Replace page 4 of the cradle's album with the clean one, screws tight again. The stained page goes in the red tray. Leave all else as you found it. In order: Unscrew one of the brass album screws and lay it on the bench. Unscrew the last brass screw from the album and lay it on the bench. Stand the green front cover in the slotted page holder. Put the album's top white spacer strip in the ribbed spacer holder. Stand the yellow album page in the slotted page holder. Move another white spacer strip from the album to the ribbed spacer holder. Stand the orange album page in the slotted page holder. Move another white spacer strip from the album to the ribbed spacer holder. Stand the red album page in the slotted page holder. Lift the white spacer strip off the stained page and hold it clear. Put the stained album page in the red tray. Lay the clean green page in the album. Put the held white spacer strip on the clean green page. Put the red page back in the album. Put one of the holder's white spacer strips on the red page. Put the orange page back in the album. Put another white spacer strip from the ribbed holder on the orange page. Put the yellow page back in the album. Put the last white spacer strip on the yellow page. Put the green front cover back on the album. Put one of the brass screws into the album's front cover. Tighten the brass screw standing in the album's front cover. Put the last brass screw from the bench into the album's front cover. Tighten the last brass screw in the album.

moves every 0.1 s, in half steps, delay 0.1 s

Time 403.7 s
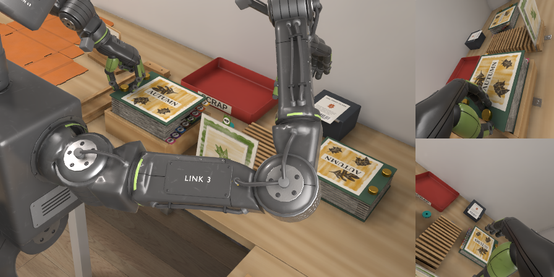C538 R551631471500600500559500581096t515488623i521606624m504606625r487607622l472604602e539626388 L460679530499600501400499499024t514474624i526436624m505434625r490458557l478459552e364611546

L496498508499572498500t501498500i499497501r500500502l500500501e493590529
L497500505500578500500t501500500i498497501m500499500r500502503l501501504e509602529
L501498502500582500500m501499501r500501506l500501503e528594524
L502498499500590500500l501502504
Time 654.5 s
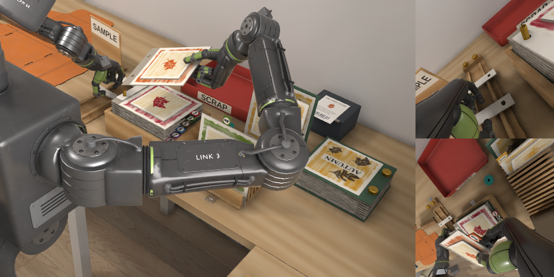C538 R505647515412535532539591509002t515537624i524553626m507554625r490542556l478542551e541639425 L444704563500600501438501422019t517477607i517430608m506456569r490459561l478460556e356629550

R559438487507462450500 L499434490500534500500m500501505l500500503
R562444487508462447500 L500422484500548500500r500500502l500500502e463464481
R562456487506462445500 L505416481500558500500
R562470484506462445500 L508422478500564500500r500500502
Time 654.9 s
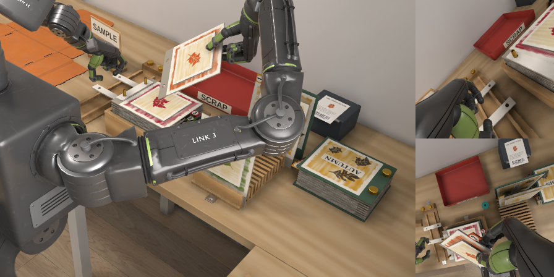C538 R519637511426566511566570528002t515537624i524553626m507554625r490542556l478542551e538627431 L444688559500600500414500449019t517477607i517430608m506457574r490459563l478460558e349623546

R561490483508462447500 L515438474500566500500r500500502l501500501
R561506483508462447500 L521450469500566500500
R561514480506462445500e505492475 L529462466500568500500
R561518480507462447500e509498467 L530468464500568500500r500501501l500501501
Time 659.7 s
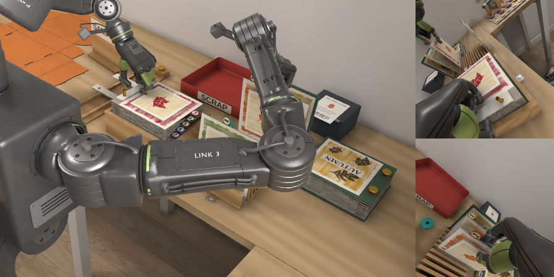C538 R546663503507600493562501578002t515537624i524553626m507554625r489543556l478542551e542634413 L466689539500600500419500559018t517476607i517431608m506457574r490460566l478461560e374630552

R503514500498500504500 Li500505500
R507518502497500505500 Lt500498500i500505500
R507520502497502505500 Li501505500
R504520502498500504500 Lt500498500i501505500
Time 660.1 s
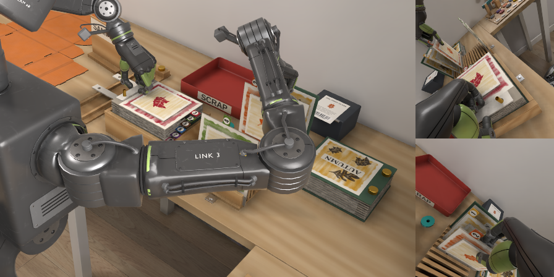C538 R548667503503600491562505578002t515537624i524553626m507554625r489543556l478542551e542636414 L466689539500600500419500559010t517471607i518437608m506457574r490460566l478461560e374630552

R501514502500500503500 Lt500497500i501505500
R500510500 Lt500498500i500501500
R500506500498500501500 Lt500498498i500502498l500500499
Lt500497497i500504497m500500498r500500498l501499498
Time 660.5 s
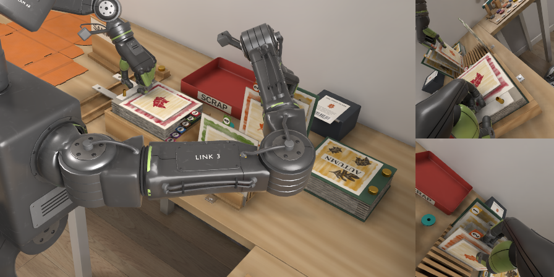C538 R548670503501600490562507578002t515537624i524553626m507554625r489543556l478542551e543637414 L466689539500600500419500559009t517471607i518438608m506457574r490460566l478461560e374630552

R497498500 Lt501497498m500500497r500500497l501500497
R497498500 Lt500496498i501506498m500500497l501500497
Lt500495498i501507497m500500497r500500497l500500497
Li501508497m500500497r500500497
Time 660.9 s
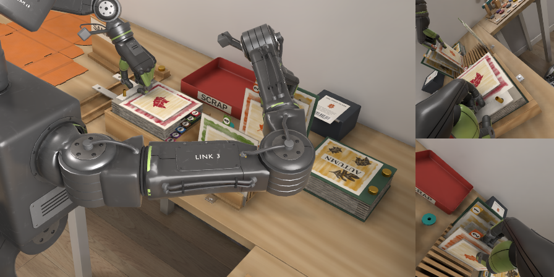C538 R548670504501599490562507578002t515537624i524553626m507554625r489543556l478542551e543637414 L466689539500600500419500559008t517470607i518438608m506457570r490460563l479461556e374630552

L499500498t500494497m500500497l501499498
Rt503517494m499492496 Lm500500497r500500497l501499498
Rt502509497i499496498m499496498 L499498498
R500496500t499500500i500499500m500500501 Lm500500497r500499497l500500498
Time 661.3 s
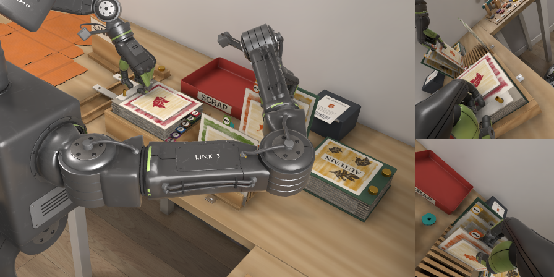C538 R548670504501600490562507578002t516537624i524554626m507554625r489543556l478542551e543637414 L466689539500600500419500559008t517470607i518438608m506457567r490460559l479460554e374630552

R501494502t500498500i500502500m500502500 L499494498
R501492504t500496500i500504500m500504500 L499488498
R502488506t500490500i500512500m500512499r500499502l500499501 L499486498m500499498r499499499l500499499
R502480506t500489499i499512499m500514499r500500504l501497503e498484507 L499486498
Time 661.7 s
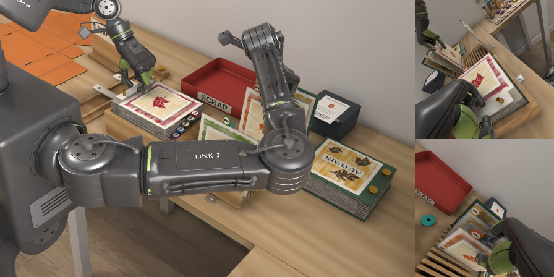C538 R549669504501600490562507578010t515532625i524559626m507556625r489543556l478541551e542637415 L466687538500600500419500559009t517470607i518438608m506456564r490459557l479460552e374630552

R502468506500502500500t500494500i499508500m500516500r500499504l501498505e497480513
R501454507500506503500t500499500m499515501r501497504 L499494498500502500500m500499499r500499499l500499499
R491446508499512511500m499511501r501498504
R477440506498522520500m499506501r500499505l500501503
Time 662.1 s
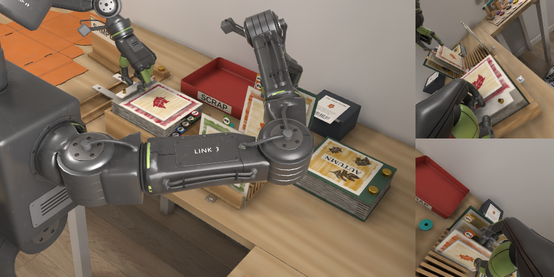C538 R549661506498599490566509575028t515526624i524567626m506572624r490540562l478539556e542632418 L466686538500600500420500559009t517470607i518438609m506455563r490458556l478458551e374629552

R461444504498532528500m500496501
R452452501495542535500m501493501l500500502 L497498500
R446466501495550541500r500500501l500500501
R444478502495554544500
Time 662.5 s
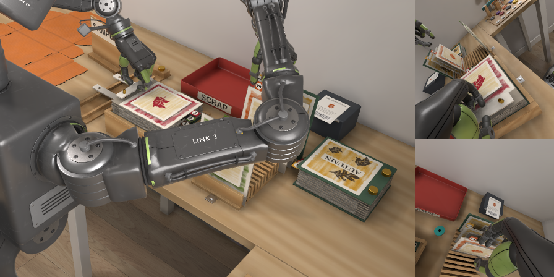C538 R537650507466594494581532548025t515527625i524567626m507567625r490540566l478540558e540627426 L466686539500600500420500559009t517470607i518438609m506455562r490458556l478458551e374629552

R444488502495554546500l501500501e492492522
R444494502495554546500e495488509
R447500505495556544500e497492503
R448508510495556544500l500499501e500504503
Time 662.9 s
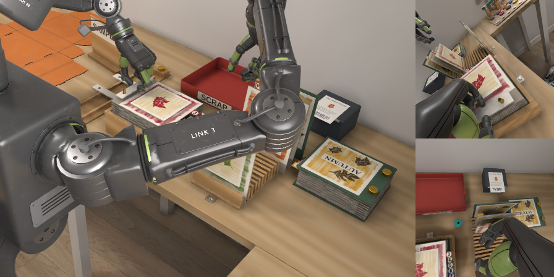C538 R526649508441580508580558517025t515527625i524567626m507567625r490540566l479540559e539625429 L466686539500600500420500559009t517470607i518438609m506455562r490458556l478458551e374629552

R452522517496556545500
R454532523496554545500
R460538523495548541500
R466544518497542534500
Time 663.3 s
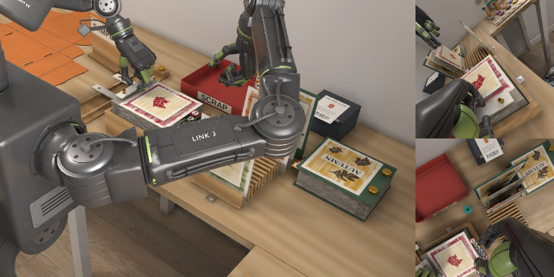C538 R515655514426559532558580487025t515527625i524567626m507567625r490540566l478539560e540631429 L466686539500600500420500559009t517470607i518438609m506455562r490458556l478458551e374629552

R475552513498532525500
R482556507499520517500
R490556503499512511500
R496554501500510506500
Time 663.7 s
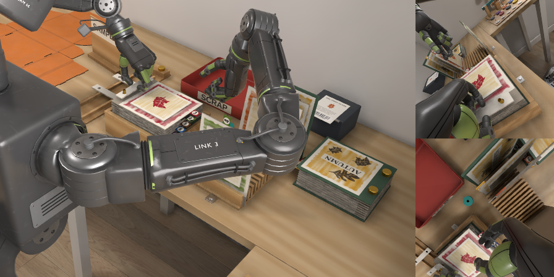C538 R511668517425548545542588476025t515527625i524567626m507567625r490540566l478539560e541639426 L466686539500600500420500559009t517470607i518438609m506455562r490458556l478458551e374629552

R497544500500506503500
R496530498500502503500
R496518498
R499506498500502500500
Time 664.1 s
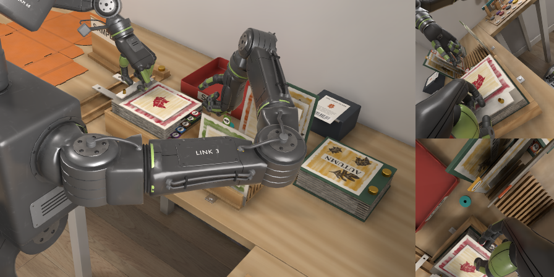C538 R511674517425547546540588475025t515527625i524567626m507567625r490540566l478539560e541643425 L466686539500600500420500559009t517470607i518438609m506455562r490458556l478458551e374629552

hold
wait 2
L499496498
L499494498
L499488498
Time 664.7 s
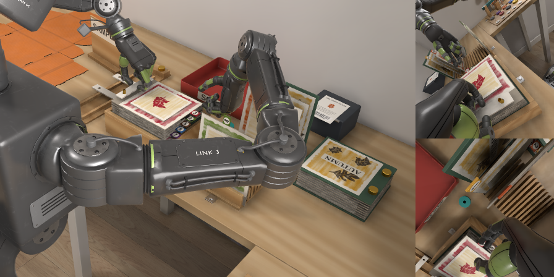C538 R511674517425547547540588475025t515527625i524567626m507567625r490540566l478539560e541643425 L466686539500600500420500559009t517470607i518438609m506455562r490458556l478458551e374629552

L499486498500498500500
L499484498
L499486498
L499488498
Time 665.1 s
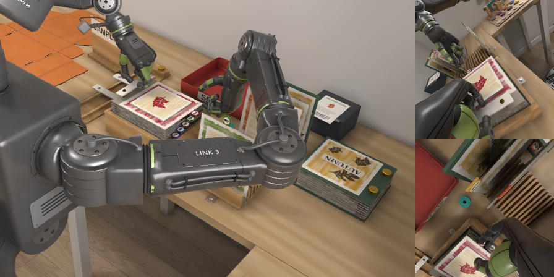C538 R511674517425547547540588475025t515527625i524567626m507567625r490540566l478539560e541643425 L466683538500600500419500559009t517470607i518438609m506455562r490458556l478458551e374628552

L499490498
hold
hold
hold
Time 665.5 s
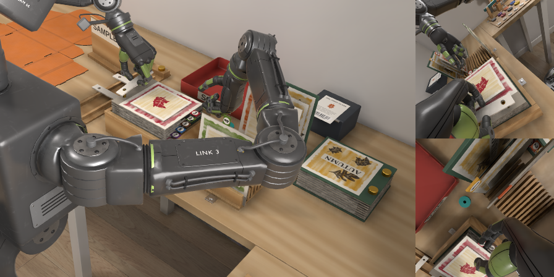C538 R511674517425547547540588475025t515527625i524567626m507567625r490540566l478539560e541643425 L466682538500600500419500559009t517470607i518438609m506455562r490458556l478458551e374628552

hold
L497496497
L497492497
L496488498
L496488498
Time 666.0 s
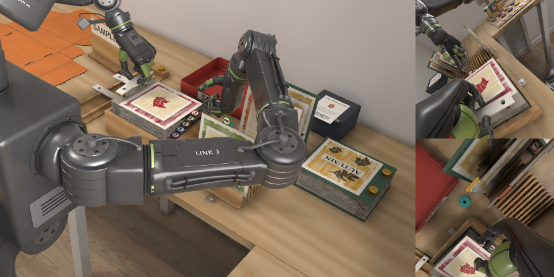C538 R511674517425547547540588475025t515527625i524567626m507567625r490540566l478539560e541643425 L466681538500600500419500559009t517470607i518438609m506455562r490458556l478458551e374627551

L499490498
hold
Li502509495r500499499
hold
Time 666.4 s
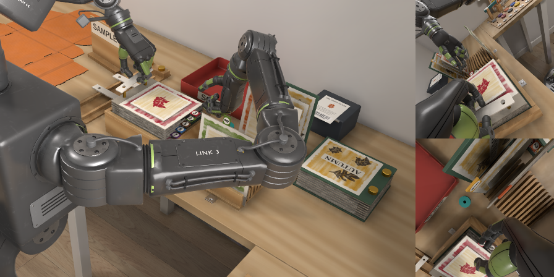C538 R511674517425547547540588475025t515527625i524567626m507567625r490540566l478539560e541643425 L466680538500600500419499559009t517470607i518438608m506455562r490458556l478458551e374627551

hold
R497508500 L494488500
R497522500 L487480503500496500500
R499538498 L475476508500484500500e469480494
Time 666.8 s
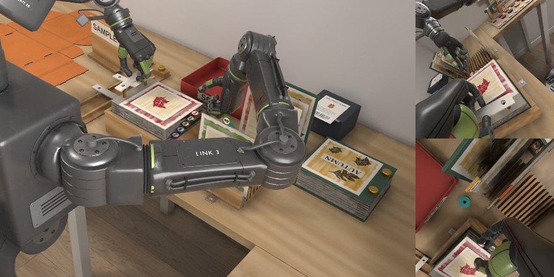C538 R511677517425547547540588475025t515527625i524567626m507567625r490540566l478539560e541644425 L465678539500600500418499558009t517470607i518438608m506455562r490457556l478458551e372626551

R499546498 L462480511500472500500
R493540501 L446488514500460500500
R487528506 L433500517500450500500
R482514513 L427508519499442498500
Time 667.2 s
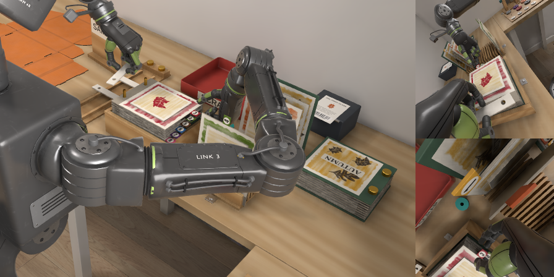C538 R509686518425547547540588475025t515527625i524567626m507567625r490540566l478539560e541648425 L453676542500600500404500528009t517470607i518438608m506455562r490457556l478458551e358623549

R479504512 L426514518499440498500e413494471
R484494509 L433518514500440500500
R490486506 L442522512501438502500
R494478505500498500500 L454528507498438501500
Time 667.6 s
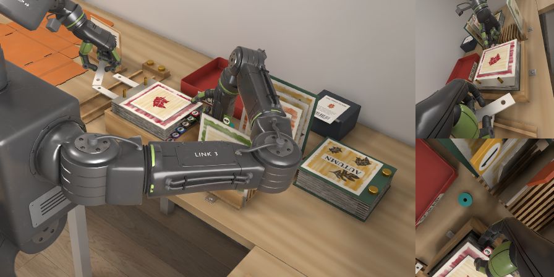C538 R506685520425547547540588475025t515527625i524567626m507567626r490540566l478539560e541648427 L439681546500600500402500483009t517470607i518438608m506455562r490457556l478458551e341623543

R494472502 L466534503498438501500
R488472502500500500500 L474538501500438500500
R481478503 L480542498500438500500
R471484503501500502500 L482544497500440500500
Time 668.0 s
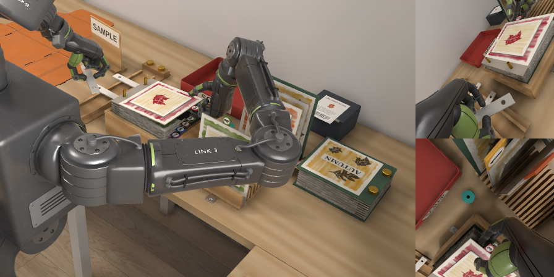C538 R504680521425547547540588475025t515527625i524567626m507567626r490540566l478539560e540646429 L434689546500600499416500446009t517470607i518438608m506455562r490457556l478458551e338625542

R465488498504502505500 L485544497501444502500e531502518
R463494490505504509500 L487546497500456500500e533504517
R465496480507504512500 L492548496500468500500e533514517
R470498480507504512500 L495548497500482500500e523528515
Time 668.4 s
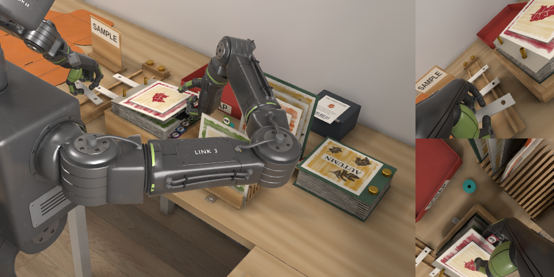C538 R495678519423540550533592478025t515527625i524567626m507567626r490540566l478539560e541647427 L431701546500600500439500420009t517470607i518438608m506455562r490457556l478458551e344627545

R477498485506502510500 L497544497500492500500e515536511
R486498493 L499536498e511532507
R495498497501500502500 L500528500
L500514500
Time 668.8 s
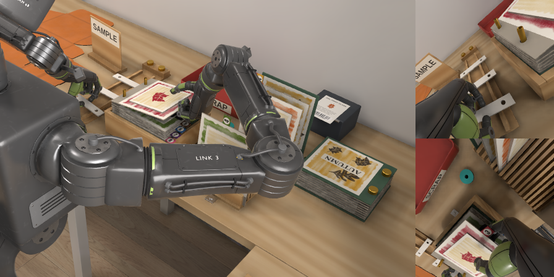C538 R493679518422536552530593480025t515527625i524567626m507567626r490540566l478539560e541649425 L431708546500600499441500419009t517470607i518438608m506455562r490457556l478458551e346634547

L499506498
R500498497
hold
hold
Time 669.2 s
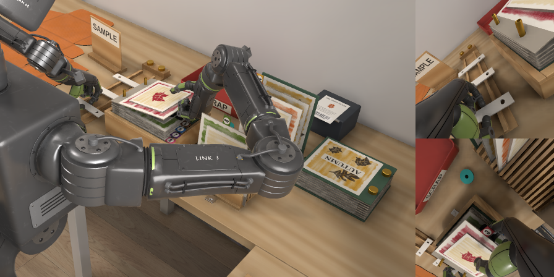C538 R493678518422536552530593480025t515527625i524567626m507567626r490540566l478539560e541649424 L431709546500600499441500419009t517470607i518438608m506455562r490457556l478458551e346634547

hold
hold
R500500497
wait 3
R500500500504500505500t500505500i500493500m500494500
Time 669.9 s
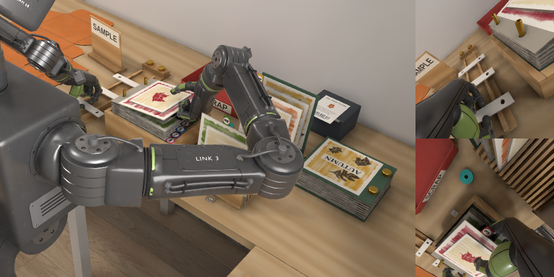C538 R493679518422536552530593480025t515527625i524567626m507567626r490540566l478539560e541649424 L431709546500600499441500419009t517470607i518438608m506455562r490457556l478458551e346634547

R502502499506500508500
R500506497510500512500t500505500i500493500m500494500
R500508497511500517500t500505500i500492500m500494500
R500508497510500515500t500505500i500493500m500494500
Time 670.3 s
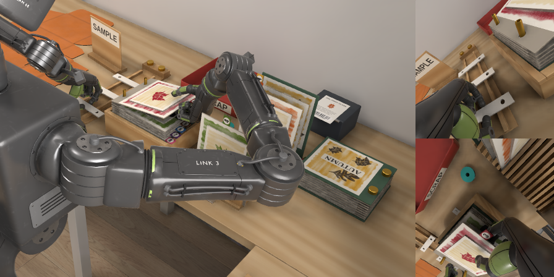C538 R494680518419524554520597487009t516533625i524558626m506558626r490540566l478539560e541653421 L431709545500600499441500419009t518470607i518438608m506455562r490457556l478458551e346634547

R500506497509500511500t499505500i500492499m500494500
R500502500505500506500t499505500i500494499m500494500
R500500500503500503500t500503499m500499499
R497498500504500505500t501510497i499495498m499497498r500500499l501501498
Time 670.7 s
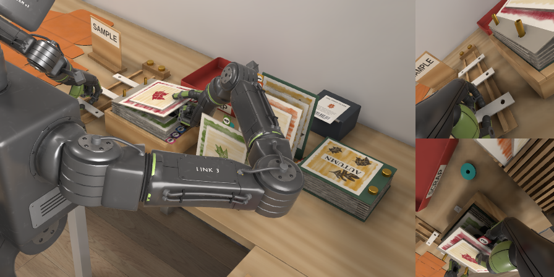C538 R494680518419519555516598489003t515535625i525553626m507553626r490540566l478539560e541655419 L431709546500600499441500419009t517470607i518438608m506455562r490457556l478458551e346634547

R499498498508500509500t502515494i498493497m499496497r500500497
R499498498507500512500t502517493i497492496m499494496l501500497
R500498500507500512500t502516494r500500497l501500497
R500496503506500508500m500494497r500500497
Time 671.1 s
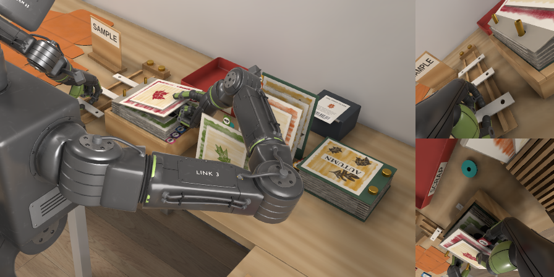C538 R494679518417511555509599494002t515536624i524553626m506553625r490540563l479539557e541657417 L431709545500600499441500419009t517470607i518438608m506455562r490457556l478458551e347634547

R501494504504500505500r500500497l500500498
R501492504504500505500r500500497l500500498
R500490500
R498488494503500503500t502515495i499493498m500496498r500501497l500501498
